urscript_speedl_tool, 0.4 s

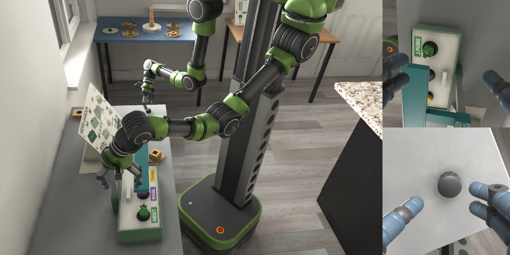R -200 1075 1492, 0 100 -1, 31 1 95, 48, tips 0 -33 146, 12 32 147, -12 32 147. L -176 755 610, 4 100 0, -99 4 -16, 77, tips 0 48 145, 12 -47 146, -12 -47 146. Base. Camera 1916, 4 64 77, 100 -6 0

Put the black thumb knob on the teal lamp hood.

speedl(in_tool([0.000, 0.001, 0.003, 0.00, 0.00, 0.00]), a=5) # right
rq_move(158) # right
set_thumb([0.000, 0.000, 0.000]) # right
set_index([0.000, 0.000, 0.000]) # right
set_middle([0.000, 0.000, 0.000]) # right
speedl(in_tool([0.000, 0.000, 0.000, 0.00, 0.00, 0.00]), a=5) # left
rq_move(98) # left
set_thumb([0.000, 0.000, 0.000]) # left
set_index([0.000, 0.000, 0.000]) # left
set_middle([0.000, 0.000, 0.000]) # left
set_base([0.000, 0.000, 0.000])
